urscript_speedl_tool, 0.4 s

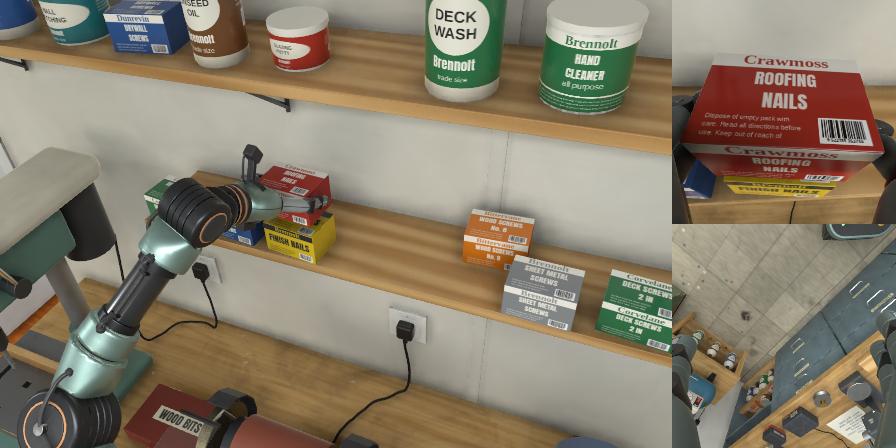R 239 650 -405, 0 100 0, -34 0 94, 126, tips 0 -75 146, 12 74 147, -12 74 147. L -119 569 787, 43 47 77, 87 0 -49, 94, tips 0 55 146, 12 -55 147, -12 -55 147. Camera 685, -5 63 78, 100 8 0

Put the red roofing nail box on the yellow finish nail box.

speedl(in_tool([0.000, 0.000, 0.000, 0.00, 0.00, 0.00]), a=5) # right
rq_move(0) # right
set_thumb([0.000, 0.000, 0.000]) # right
set_index([0.000, 0.000, 0.000]) # right
set_middle([0.000, 0.000, 0.000]) # right
speedl(in_tool([-0.006, 0.002, 0.003, 0.00, 0.00, 0.00]), a=5) # left
rq_move(96) # left
set_thumb([0.000, 0.000, 0.000]) # left
set_index([0.000, 0.000, 0.000]) # left
set_middle([0.000, 0.000, 0.000]) # left
